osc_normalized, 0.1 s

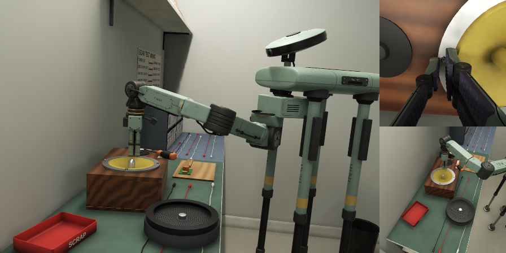R 775 -36 154, 0 0 -100, 15 99 0, 8. Base. Camera 889 1227 462, -25 -95 -15, -97 25 7

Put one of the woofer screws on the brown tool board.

[-0.006, 0.010, 0.000, 0.000, -0.001, 0.326, 0.91, 0.000, 0.000, 0.000]
